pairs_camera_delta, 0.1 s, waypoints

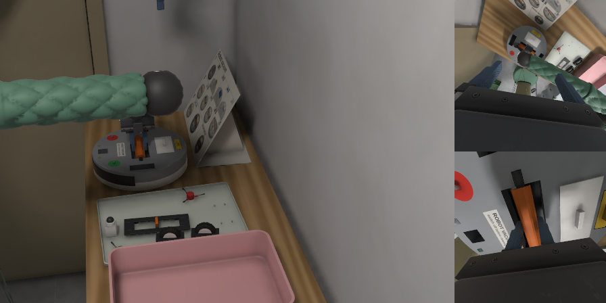R -298 -16 2149, 0 86 50, 98 -10 16, 29. L -228 -458 1924, 0 86 50, 50 44 -75, 110. Camera 1921, 0 -86 -50

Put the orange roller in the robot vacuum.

R: position x=+0 y=+15 z=+9 rotation rx=+0.1 ry=+0.5 rz=+0.2 grip=-10 | L: position x=+0 y=+1 z=+0 rotation rx=+0.1 ry=+0.0 rz=+0.0
